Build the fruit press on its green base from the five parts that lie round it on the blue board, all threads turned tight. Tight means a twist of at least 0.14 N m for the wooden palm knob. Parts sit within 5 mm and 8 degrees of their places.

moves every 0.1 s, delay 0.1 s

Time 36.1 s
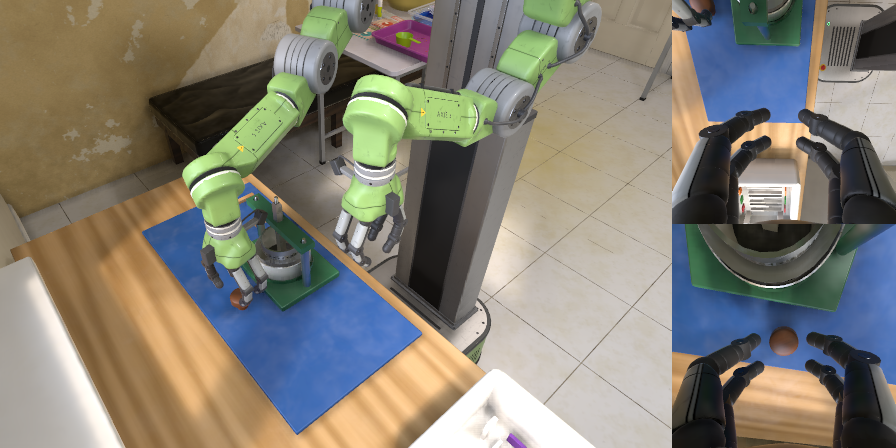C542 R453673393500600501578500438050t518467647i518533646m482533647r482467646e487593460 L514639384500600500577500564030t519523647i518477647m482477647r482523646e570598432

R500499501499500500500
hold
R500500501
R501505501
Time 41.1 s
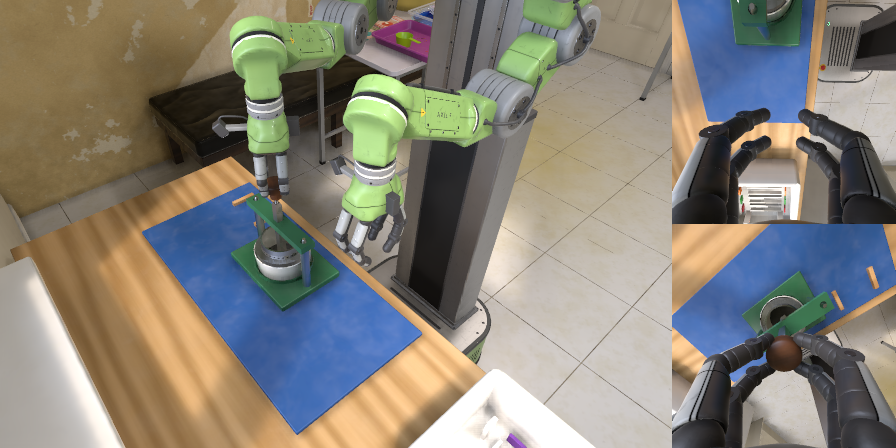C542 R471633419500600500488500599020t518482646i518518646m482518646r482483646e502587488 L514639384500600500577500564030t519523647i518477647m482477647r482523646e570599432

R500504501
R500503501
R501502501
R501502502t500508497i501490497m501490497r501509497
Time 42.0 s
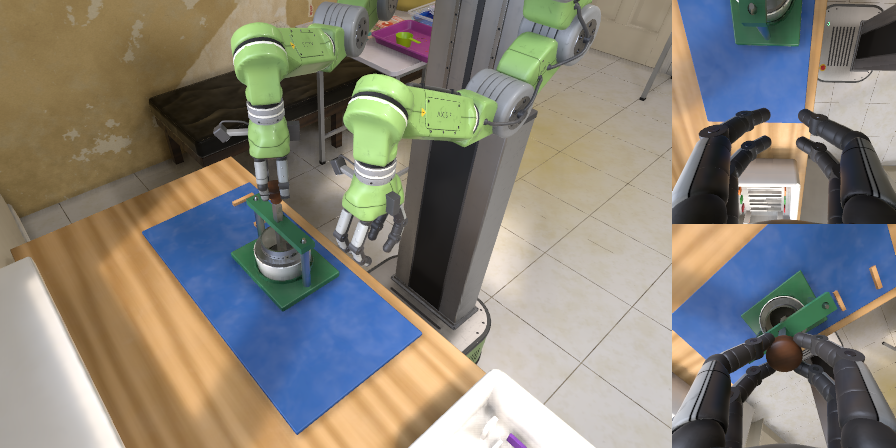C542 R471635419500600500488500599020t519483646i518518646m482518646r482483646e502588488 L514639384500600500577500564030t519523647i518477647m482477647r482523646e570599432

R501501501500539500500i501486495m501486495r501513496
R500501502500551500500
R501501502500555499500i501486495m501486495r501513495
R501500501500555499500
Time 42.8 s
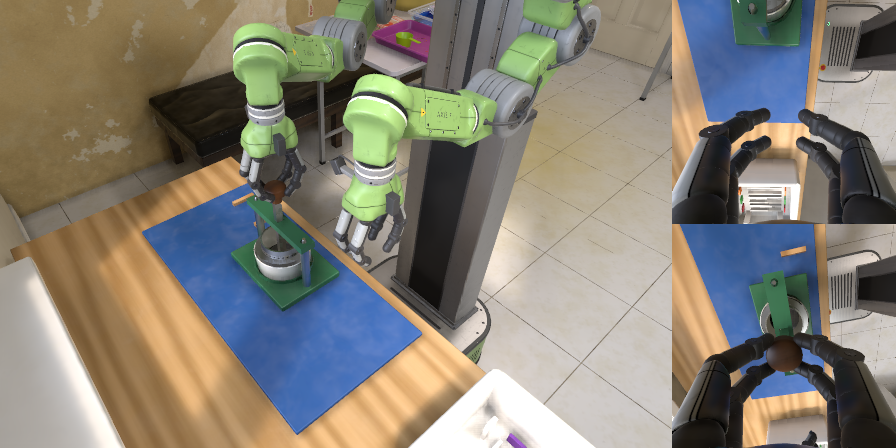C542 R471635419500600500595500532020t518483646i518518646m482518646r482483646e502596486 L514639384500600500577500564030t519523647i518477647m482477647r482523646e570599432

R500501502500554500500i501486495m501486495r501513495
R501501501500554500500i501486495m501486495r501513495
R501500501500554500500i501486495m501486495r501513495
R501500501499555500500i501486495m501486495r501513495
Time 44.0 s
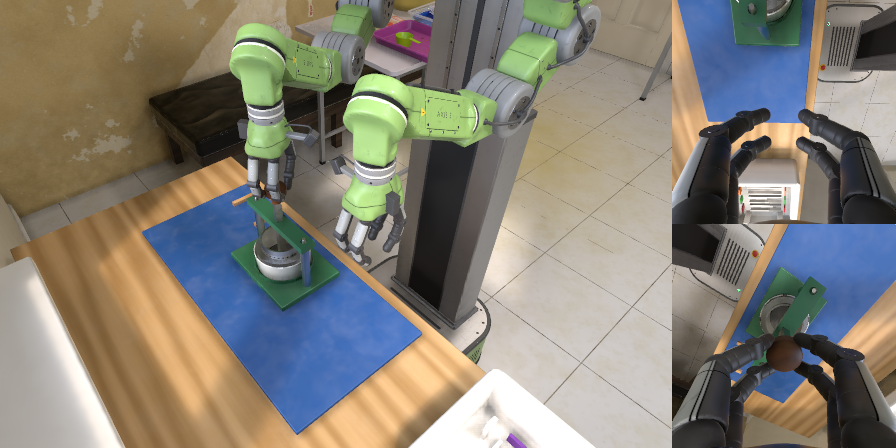C542 R471635419500600500454500411020t518483646i518518646m482518646r482483646e501601485 L514639384500600500577500564030t519523647i518477647m482477647r482523646e570599432

R501500501500552500500t500499500i500501500m500501500r500499500
R501500501500536500500i500501500m500501500r500499500
R500501501500516501500t500498500i500502500m500502500r500498500
Rt500498500i500502500m500502500r500498500
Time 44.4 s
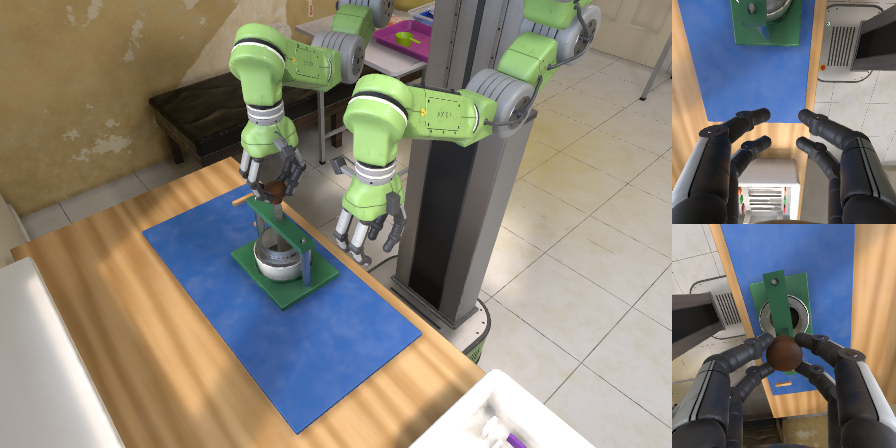C542 R471635419500600501411501454023t519481646i518520646m482519646r482482646e501601485 L514639384500600500577500564030t519523647i518477647m482477647r482523646e570599432

Rt500495500i500505500m500505500r500495500
Rt499492500i500508500m500507500r500491500
Rr500491500
Rt500496500i500503500r500495500
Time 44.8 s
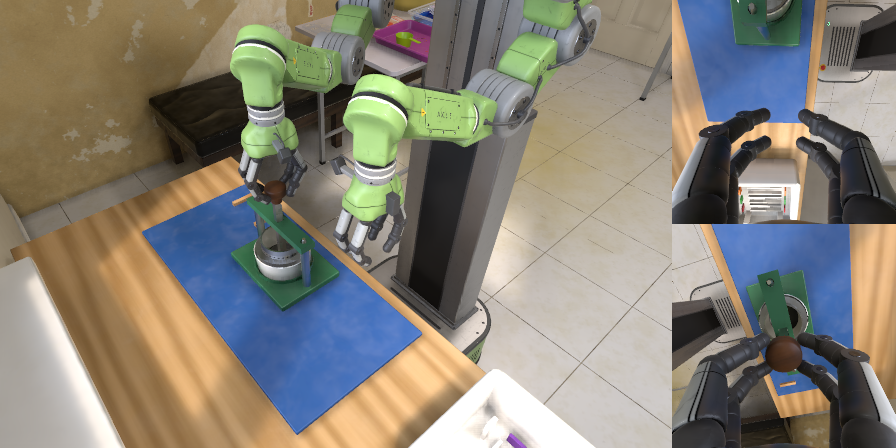C542 R471636419500600501411500455036t518474647i518526646m482525646r482475646e501601485 L514639384500600500577500564030t519523647i518477647m482477647r482523646e570599432

R501499501499498500500r500499500
R501499501500480500500
R500499501500456500500t500501500
R500499501500442500500
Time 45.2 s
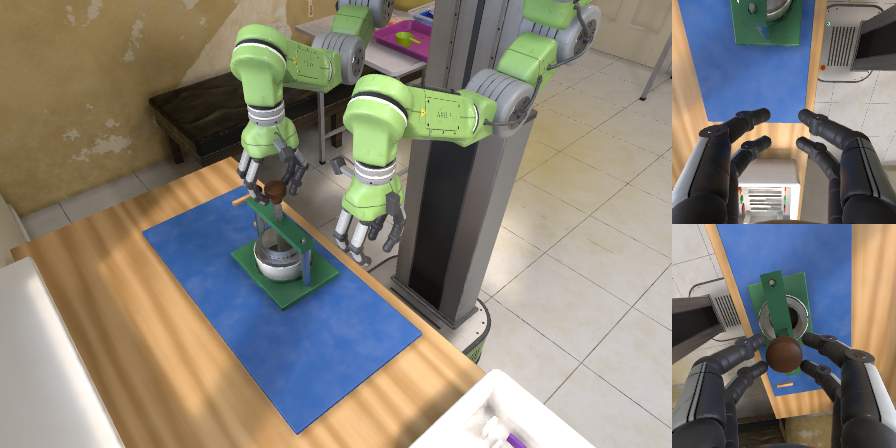C542 R471636419500600500416500445040t519472647i518528646m482527646r482472646e501601485 L514639384500600500577500564030t519523647i518477647m482477647r482523646e570599432

R501499501500439500500
R501499501500439500500
R500499501500439500500
R500500501500439500500
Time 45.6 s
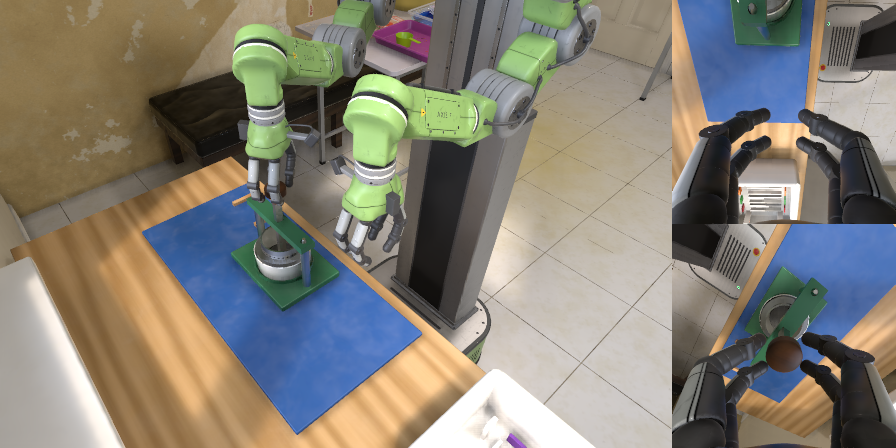C542 R471635419500600500499500400039t518473647i518528646m482527646r482472646e502596486 L514639384500600500577500564030t519523647i518477647m482477647r482523646e570599432

R500499501500439500500
R500499501500439500500
R500499501500439500500e501482503 Le500501500
R501499501500439500500
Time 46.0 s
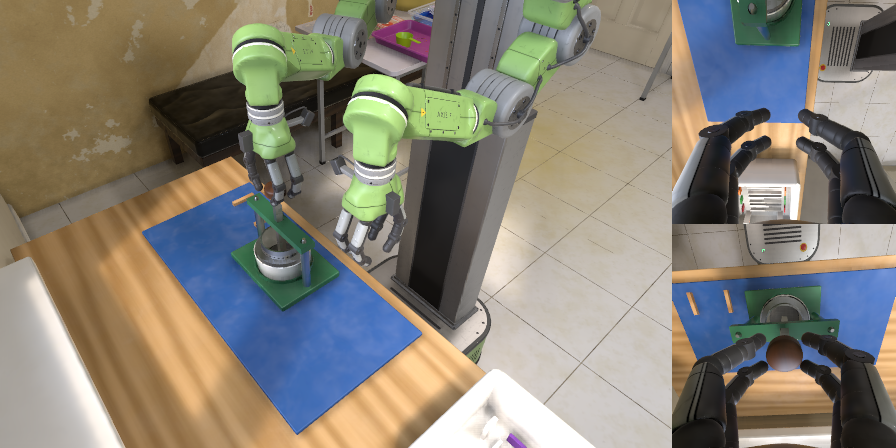C542 R471635419500600500570500428039t518473647i518528646m482527646r482472646e502592487 L514639384500600500577500564030t519523647i518477647m482477647r482523646e570599432

R501499501500439500500e500495501
R501500502500438500500e500505499 Le500498500
R500499501500438500500
R500499501500439500500e500499500
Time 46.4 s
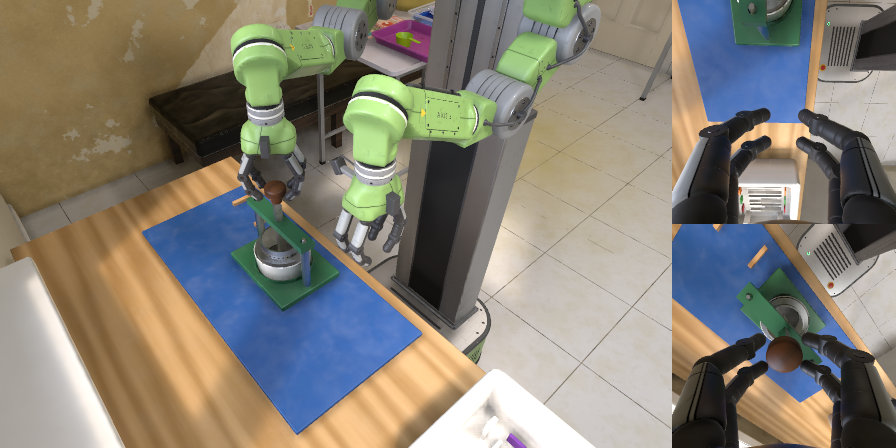C542 R471636419500600500600500510039t518473647i518528646m482527646r482472646e502589488 L514639384500600501577500564030t519523647i518477647m482477647r482523646e570599432

R501500501500439500500e500502500
R501499501499439500500e500502500
R500499501499438500500
R500499501500438500500e500499500
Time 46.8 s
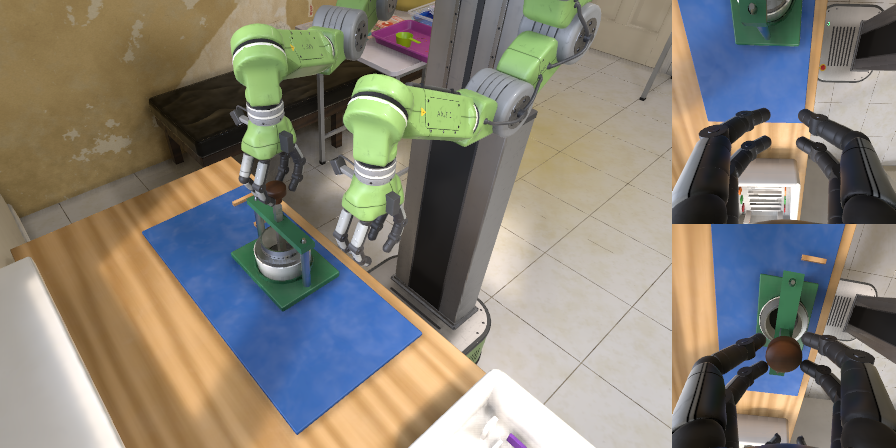C542 R471635419500600500545500589039t518473647i518528646m482527646r482472646e502588488 L514639384500600500577500564030t519523647i518477647m482477647r482523646e570599432

R501499501500438501500e500502499
R501500501500439500500e500502499
R500499501500439500500e500499500
R500499501500439500500e500500500
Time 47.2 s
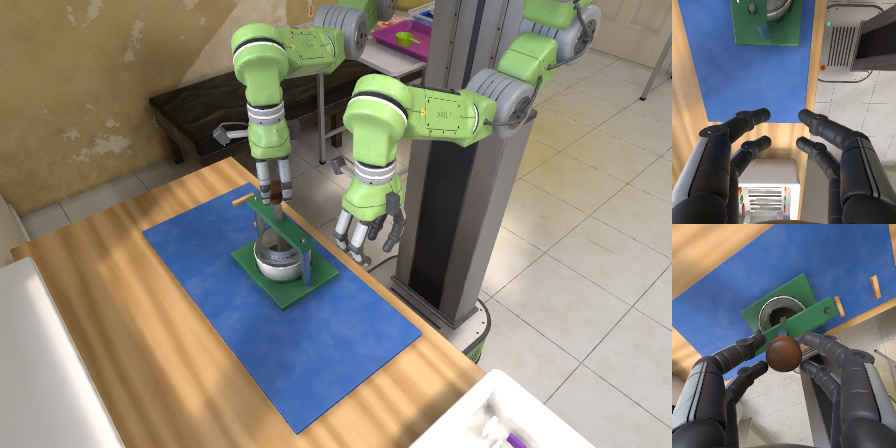C542 R471635419500600500459500591039t518473647i518528646m482527646r482472646e502589488 L514639384500600500577500564030t519523647i518477647m482477647r482523646e570599432

R501500501500438500500t500501500i500499500m500499500r500501500e500500500
R501500501500438500500t500507500i500493500m500493500r500507500
R500499501500440500500t500512500i500489500m500489500r500511500e500495501
R500499501500459500500i500489500m500489500r500511500
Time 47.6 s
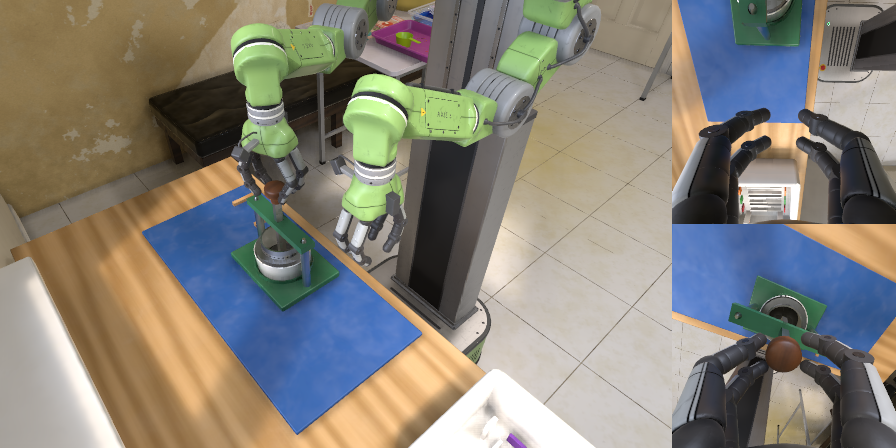C542 R471635419500600500406500535035t518475647i518526646m482526646r482474646e502588488 L514639384500600500577500564030t519523647i518477647m482477647r482523646e570599432

R500499501500482500500t500503499i500496499m500496499r500504499
Rt500504497i500493497m500492496r500508496
Rt500508496i500488495m500485494r500514494
R500499501499502500500t500509496i500488495m500485494
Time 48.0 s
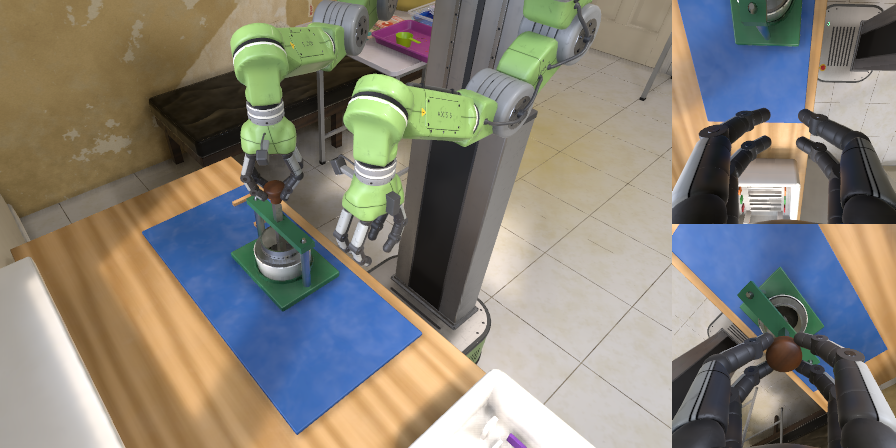C542 R471635419500600501400500498020t519482646i518518646m482519646r482481646e502587488 L514639384500600500577500564030t519523647i518477647m482477647r482523646e570599432

R501499501499521500500
R501499501500544500500m500487495
R501499501500558500500
R500499501500561500500r500514495
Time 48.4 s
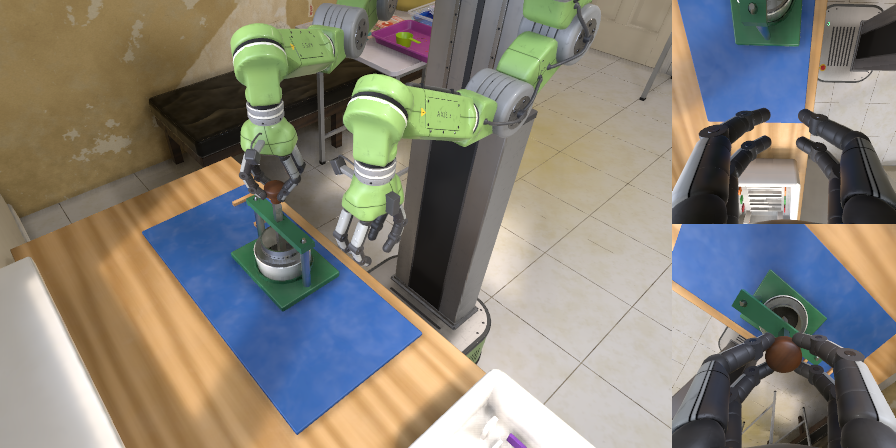C542 R471636419500600500404500528018t519483645i518517645m482518645r482481646e502589488 L514639384500600500577500564030t519523647i518477647m482477647r482523646e570599432

R500499501500562500500
R500499501500561500500
R501499501500561500500
R501499501500562500500e499504498
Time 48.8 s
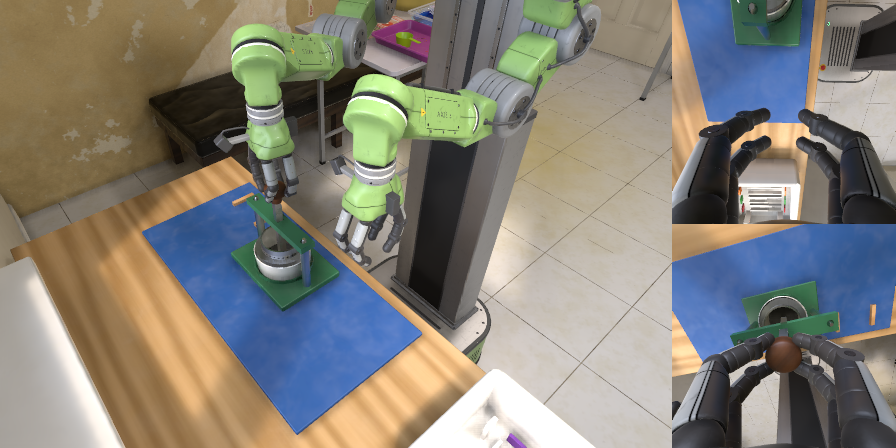C542 R471636419500600500462500592018t519483645i518517645m482518645r482481646e502594487 L514639384500600500577500564030t519523647i518477647m482477647r482523646e570599432

R501499501500562500500e500499500
R500499501500562500500e500498500
R500499501500562501500e500499499
R501499501500561500500
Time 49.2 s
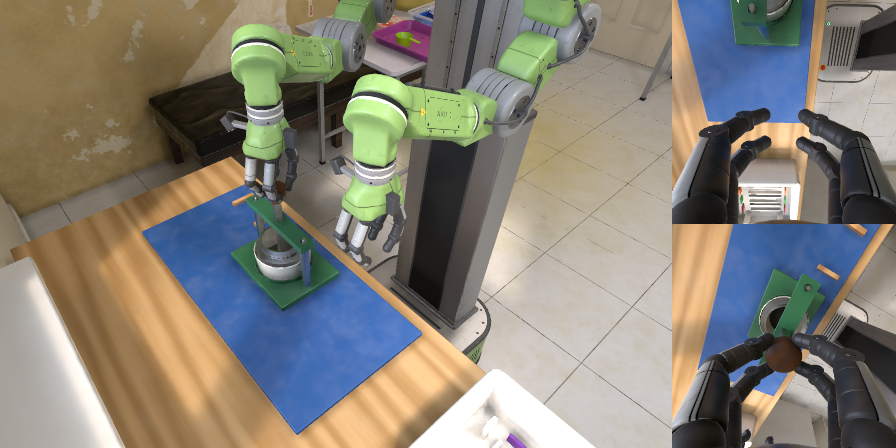C542 R471636419500600500549500587018t519483645i518517645m482518645r482481646e502595487 L514639384500600500577500564030t519523647i518477647m482477647r482523646e570599432

R501499501500561500500e499502498
R500499501500562500500e500499498
R500499501500562500500e500498499
R500499501500561500500e500499499
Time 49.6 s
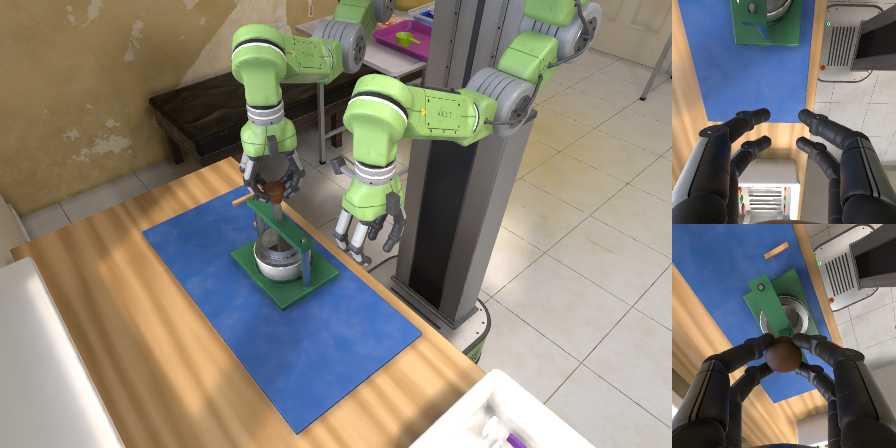C542 R471636419500600500599500517018t519483645i518517645m482518645r482481646e502595487 L514639384500600500577500564030t519523647i518477647m482477647r482523646e570598432

R500499501500561500500e500501498
R500499501500562500500e500501498
R500499501500562500500e500500499
R500499501500562500500e500499499
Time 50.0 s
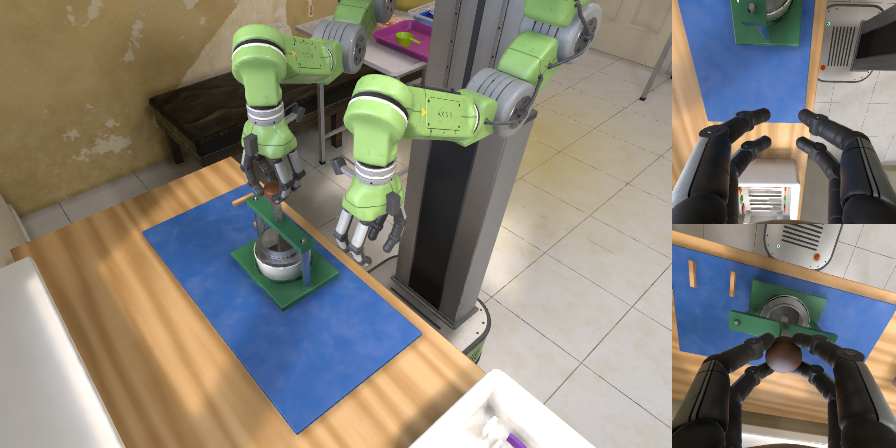C542 R471636419500600500566500425018t519483645i518517645m482518645r482482646e502596486 L514639384500600500577500564030t519523647i518477647m482477647r482523646e570598432

R500499502500561500500e500499499
R500499502500561500500e500499500
R500499501500562500500e500500500
R500499501500562500500t499506498i501491497m501489496r501511496e500501500
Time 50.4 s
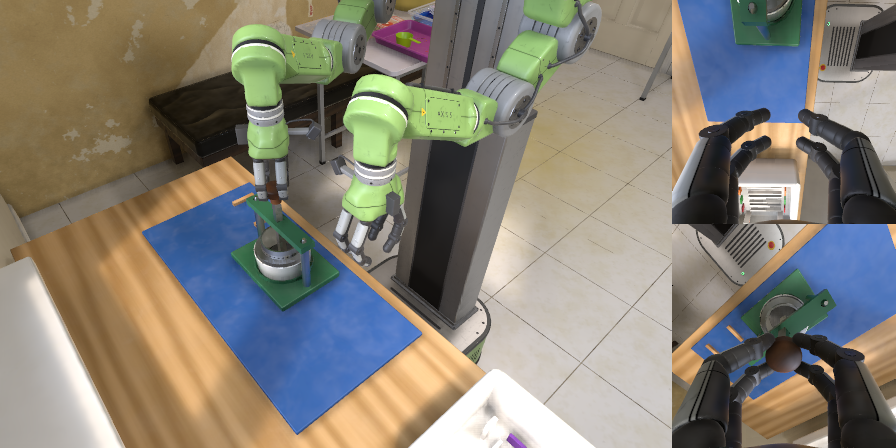C542 R471636419500600500484500401018t519483645i518517645m482518645r482482646e502595486 L514639384500600500577500564030t519523647i518477647m482477647r482523646e570598432

R500499501500562500500t500503499i500496499m500495498r500505498
R500499501500560501500t500499500i500501500m500501500r500499500
R501499501500541501500t500499500i500501500m500501500r500499500
R501500501499518500500t500498500i500502500m500502500r500499500
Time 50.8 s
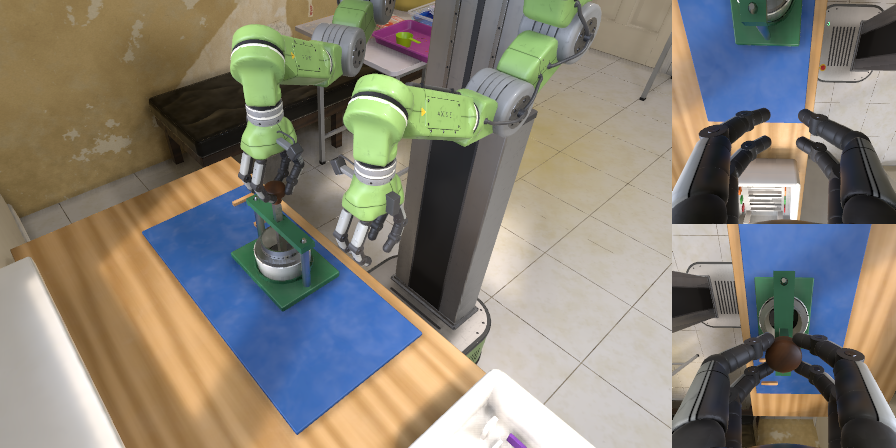C542 R471636419500600501419500441020t519482645i518518645m482519646r482480646e501598486 L514639384500600500577500564030t519523647i518477647m482477647r482523646e570599432

Rt500498500i500502500m500502500r500498500
R500500502500500500500t500496500i500505500m500504500r500496500
Rt500493500i500508500m500506500r500493500
Rt499494501i500507501m500505501
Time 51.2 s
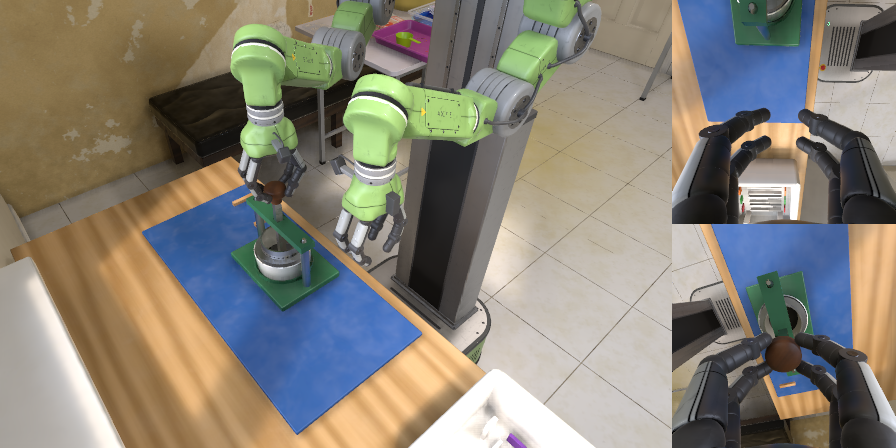C542 R471636419500600500411500455026t519479646i518521645m482521646r482478646e501599486 L514639384500600500577500564030t519523647i518477647m482477647r482523646e570599432

R501499501i500504501m500504501r500497501
R501499501500497500500
R501499501500477500500
R501500501500454500500
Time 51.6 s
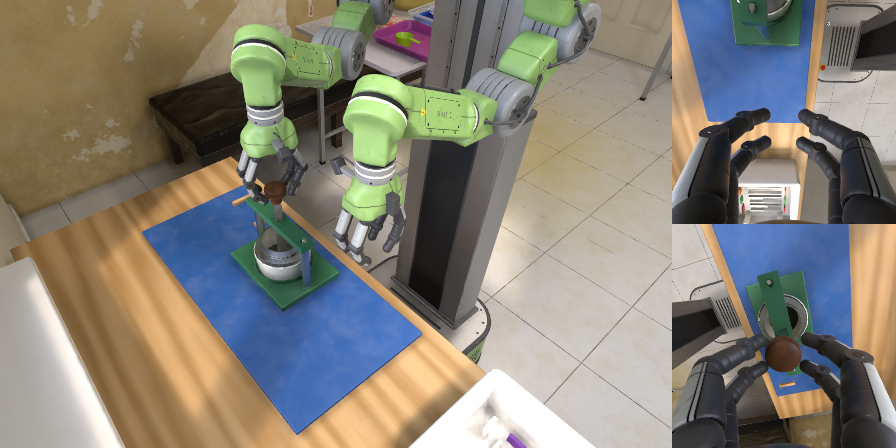C542 R471636419500600500413500450038t518473647i518527646m482527647r482473647e501598486 L514639384500600500577500564030t519523647i518477647m482477647r482523646e570599432

R500500501500442500500
R500499501500439500500
R501499501500439500500
R501499501500439500500
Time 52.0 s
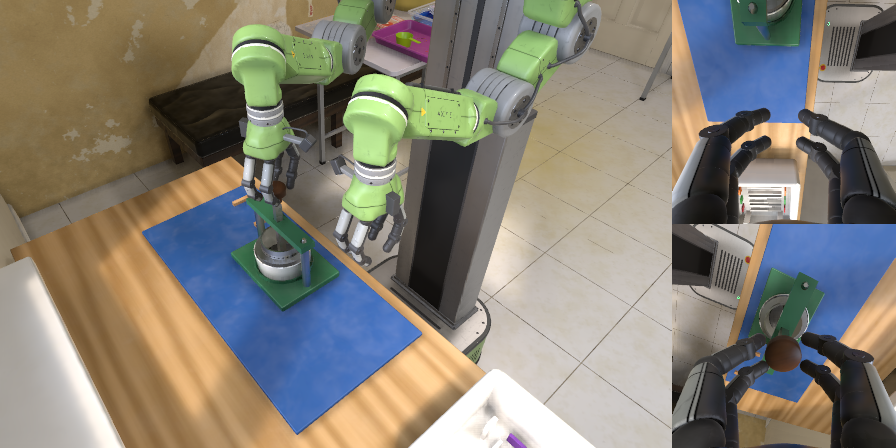C542 R471636419500600500468500405038t518473647i518527646m482527647r482473647e502595487 L514639384500600500577500564030t519523647i518477647m482477647r482523646e570598432

R501499501500439500500
R500499501500438500500
R500499501500438500500
R501500501500439500500
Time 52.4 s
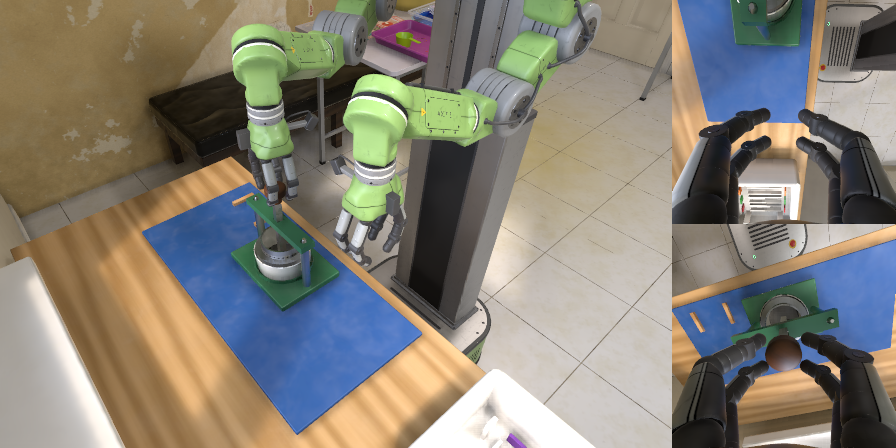C542 R471636419500600500554500416038t518473647i518527646m482527647r482473647e502591488 L514639384500600500577500564030t519523647i518477647m482477647r482523646e570598432

R501500501500439500500e500496500
R501499501500439500500e500501499
R500499501500438500500
R500499501500438500500e500501500 Le499499500
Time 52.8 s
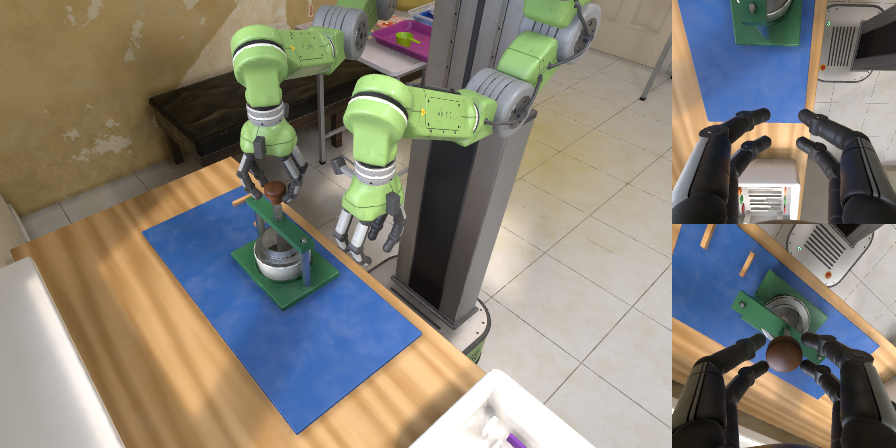C542 R471636419500600500599500489038t518473647i518527646m482527647r482473647e502589488 L514639384500600500577500564030t519523647i518477647m482477647r482523646e570599432

R501499501500439500500e500502499
R501499501500439500500
R501499501500438500500
R501500501500439500500
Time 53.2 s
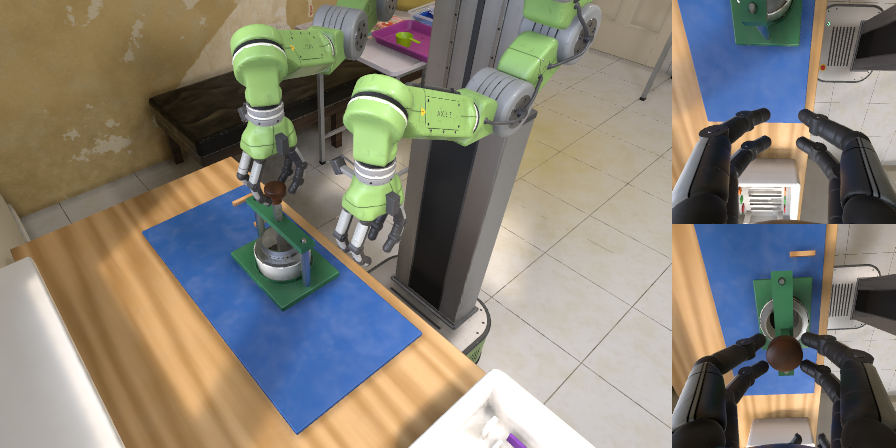C542 R471635419500600500570500571038t518473647i518527646m482527647r482473647e502588488 L514639384500600500577500564030t519523647i518477647m482477647r482523646e570598432

R501500501499439500500
R500499501499438500500
R500499501500438500500
R500499501500439500500t500502500i500498500m500498500r500503500
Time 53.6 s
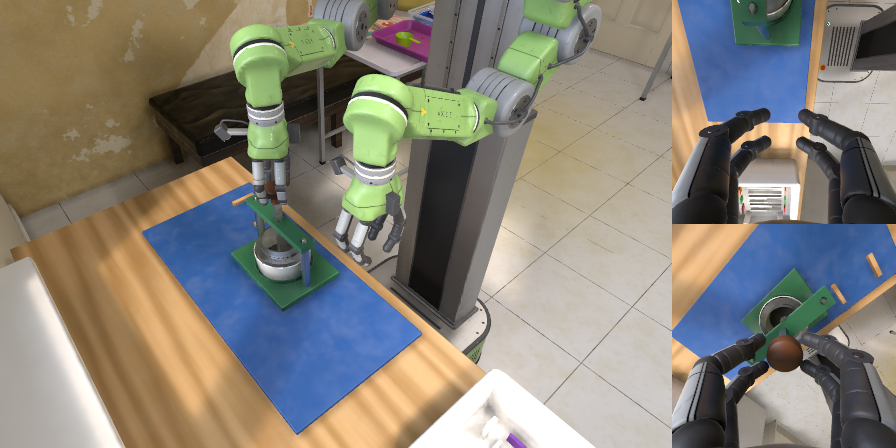C542 R471636419500600500488500599038t518473647i518527646m482527647r482473647e503584489 L514639384500600500577500564030t519523647i518477647m482477647r482523646e570598432

R501499501500439500500t500508500i500493500m500492500r500508500
R501500501500441500500t500512500i500488500m500488500r500512500
R501500501500461500500t500503499i500496499m500495499r500505499
R500499501500484500500t500505498i500491497m500490497r500510497
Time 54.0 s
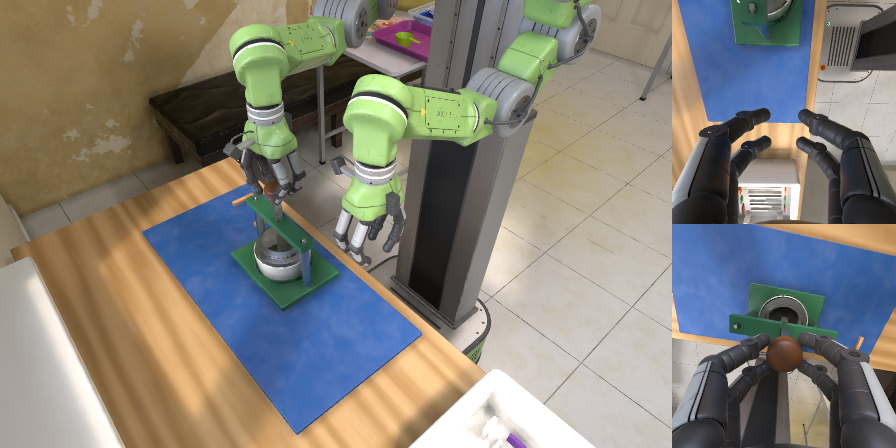C542 R471636419500600501416500554026t518480647i518521647m482521647r482479647e503583489 L514639384500600500577500564030t519523647i518477647m482477647r482523646e570598432

Rt500508496i500486494m500485494r500515493e499522497
R500499501t500510496i500486495m500485494r500516494e499521498
Rt500509497e500503500
Rm500487495r500514495
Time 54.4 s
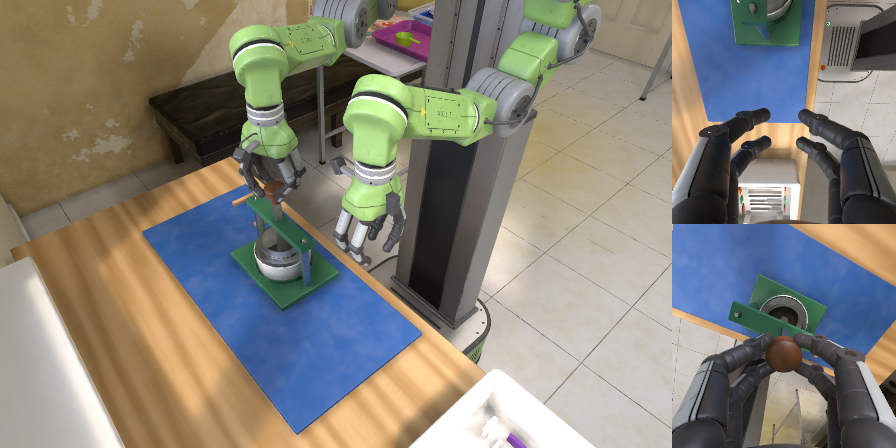C542 R471636419500600501409500542020t519482645i518518645m482518646r482482646e503584489 L514639384500600500577500564030t519523647i518477647m482477647r482523646e570598432

hold
R501499501499503500500t500505499i500492498m500491497r500510497
R501499501500522500500i500493498m500492497r500509497
R500499501500545500500
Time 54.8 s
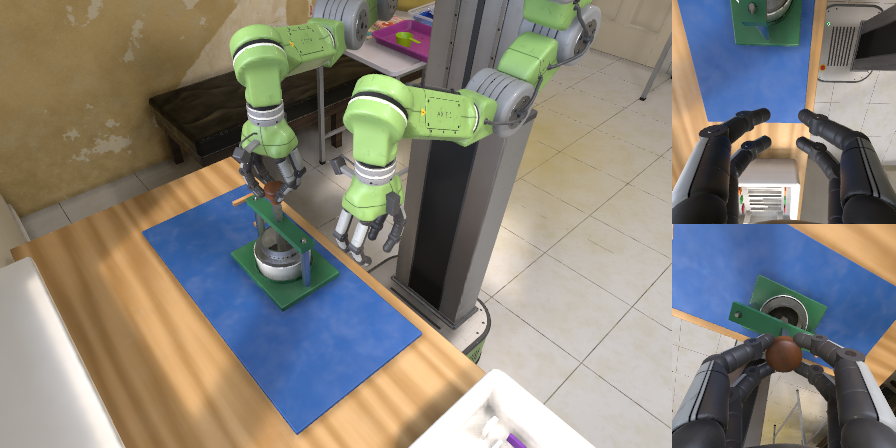C542 R471636419500600500410500543020t519482646i518518645m482518646r482482646e503584489 L514639384500600501577500564030t519523647i518477647m482477647r482523646e570599432

R500499501500559500500t500506498i500491497m500491497r500510497
R500499501500562500500t499507497i500490496m500489496r500512496
R500499501500562500500t499508497i500488496m500487496r500513495
R501499501500561501500i500487495m500487495r500514494
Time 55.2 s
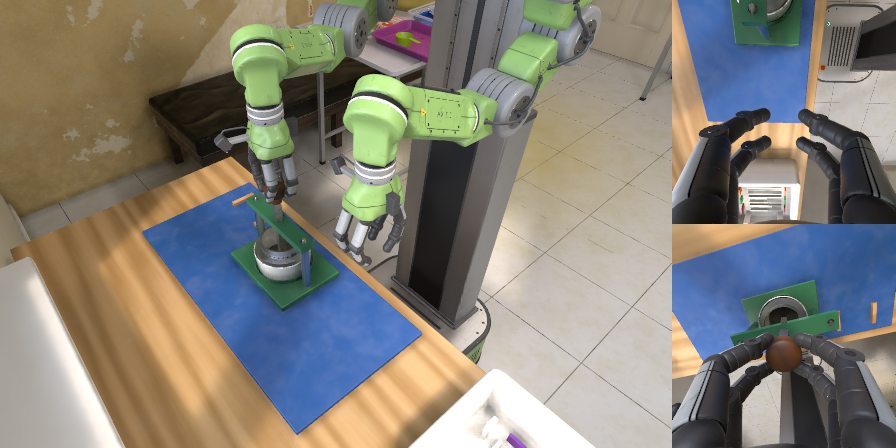C542 R471636419500600500464500593020t519482646i518518646m482518646r482482646e502589488 L514639384500600500577500564030t519523647i518477647m482477647r482523646e570599432

R501499501500561501500t500508497r500514495
R501499501500561500500
R500499501500561500500
R500499501500562500500e499504498
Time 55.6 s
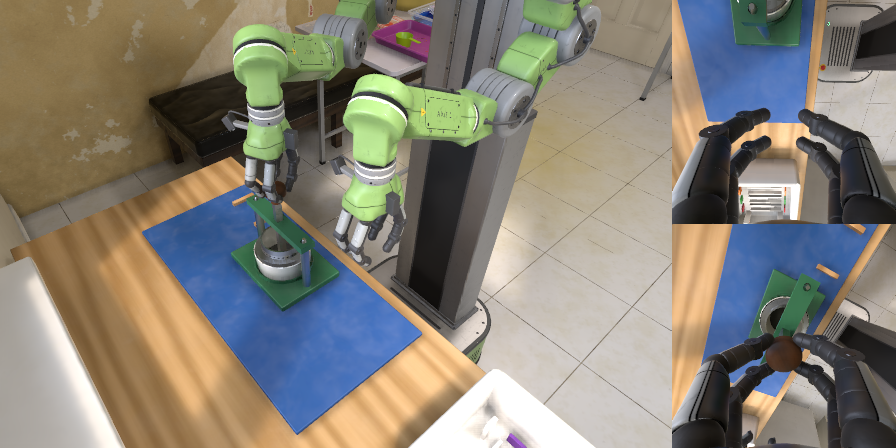C542 R471636419500600500550500586020t519482646i518518645m482518646r482482646e502594487 L514639384500600500577500564030t519523647i518477647m482477647r482523646e570599432

R501499501500562500500
R501499501500562500500e499501498
R500499501500561500500e499499499
R500499501500561500500e500498499
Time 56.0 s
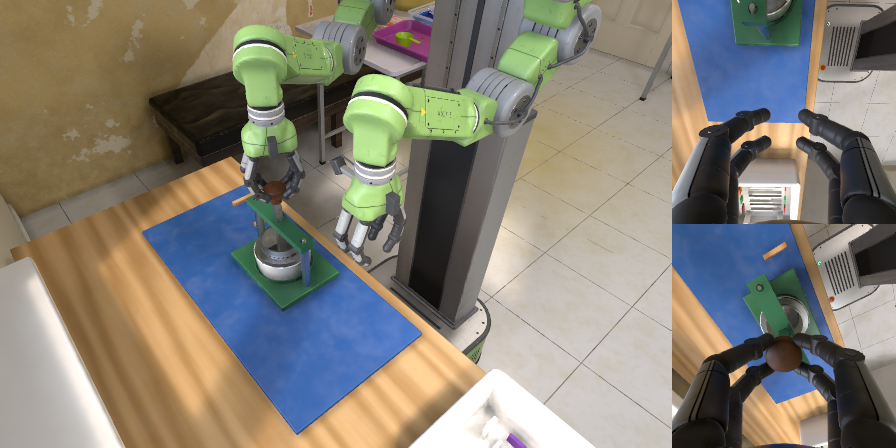C542 R471636419500600500600500503020t519482646i518518645m482518646r482482646e502596486 L514639384500600500577500564030t519523647i518477647m482477647r482523646e570598432

R500499501499561500500e500499500
R500499501499561500500e500499500
R500499501500562500500e500501499
R500499501500562500500e499501498
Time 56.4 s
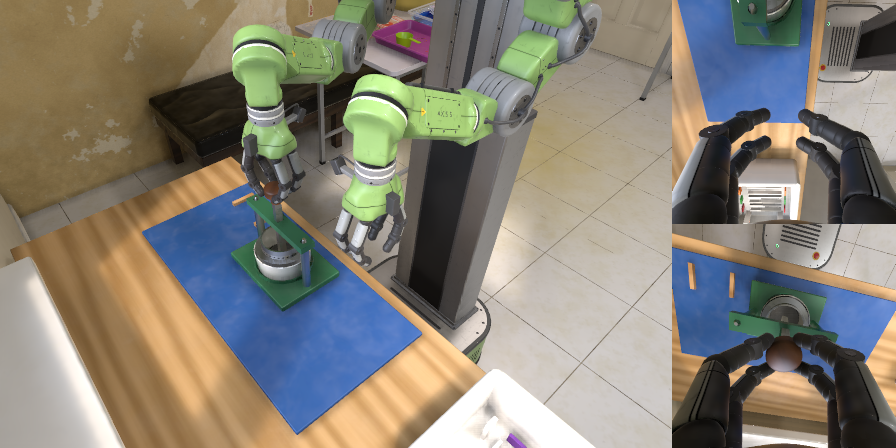C542 R471636419500600500565500424020t519482646i518518645m482518646r482482646e502596486 L514639384500600500577500564030t519523647i518477647m482477647r482523646e570598432

R501499501500562500500e500500500
R501499501499562500500e500500500
R501499501499561500500e500500500
R500499502500561500500t499507497i501490497m501489496r501511496e500500500
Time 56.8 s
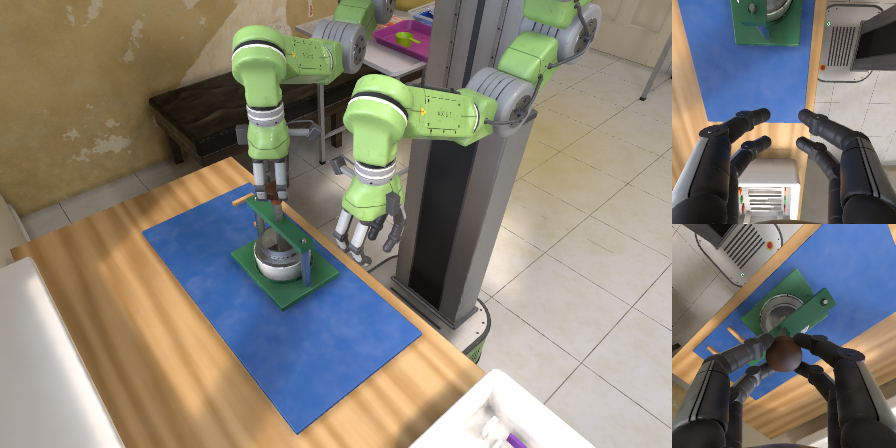C542 R471636419500600500492500400020t519482646i518518645m482518646r482482646e502596486 L514639384500600500577500564030t519523647i518477647m482477647r482523646e570598432

R500499501500562500500t500503499i500496499m500496499r500504499
R500499501500559500500t500499500i500501500m500501500r500499500
R500499501500539500500t500499500i500501500m500501500r500499500
R500499501500516500500t500498500i500502500m500502500r500498500
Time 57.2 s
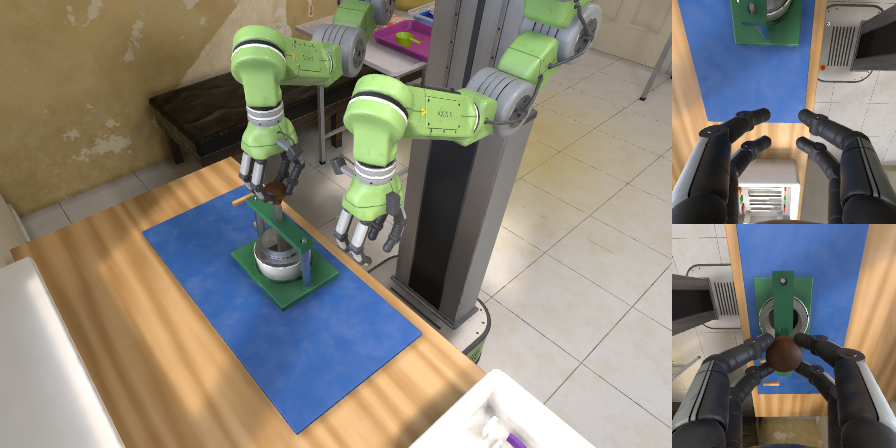C542 R471636419500600500418500443021t519481646i518519646m482519646r482481646e501598486 L514639384500600500577500564030t519523647i518477647m482477647r482523646e570598432

Rt500498500i500502500m500502500r500498500
Rt500495500i500505500m500505500r500494500
Rt500493500i500507500m500506500r500492500
Rr500494500
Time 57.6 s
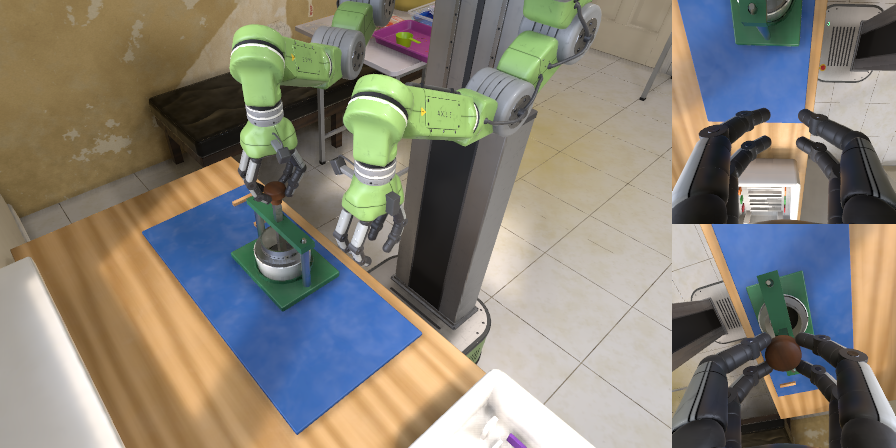C542 R471636419500600500411500455027t519478646i518521646m482521646r482478646e501598485 L514639384500600500577500564030t519523647i518477647m482477647r482523646e570598432

R501500501500496500500m500504500
R501500501500475500500i500501500
R501500501500452500500t500500501i500501501
R501500502500441500500
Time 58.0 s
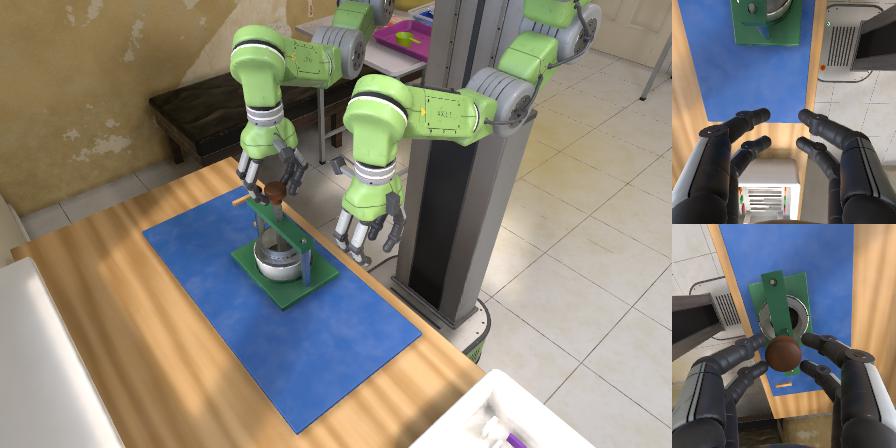C542 R471636419500600501424501435039t519472646i518527646m482527646r482472646e501597486 L514639384500600500577500564030t519523647i518477647m482477647r482523646e570598432

R501499502499439500500
R500499501499439500500
R500499501500438500500
R500500501500438501500
